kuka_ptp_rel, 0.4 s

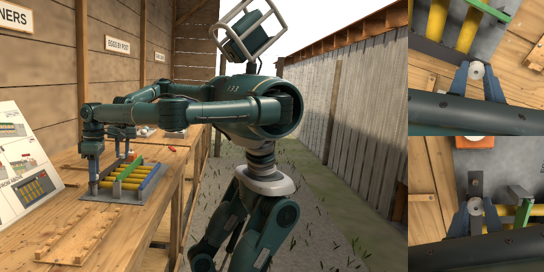R joints 94 49 -104 101 -89 79 151, 468 -233 77, 0 0 -100, -98 18 0, 24. L joints 87 3 -94 53 -90 84 -142, 569 11 77, 0 0 -100, 20 98 0, 24. Torso joints 417. Base. Camera 529 1003 421, -31 -93 -20, -95 30 6

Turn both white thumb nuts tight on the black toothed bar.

R: PTP_REL {A1 0.00, A2 0.00, A3 0.00, A4 -0.02, A5 -0.01, A6 0.00, A7 -0.29}
R: GRIP(36.4)
L: PTP_REL {A1 -0.01, A2 -0.03, A3 0.01, A4 -0.08, A5 0.01, A6 -0.03, A7 0.16}
L: GRIP(36.4)
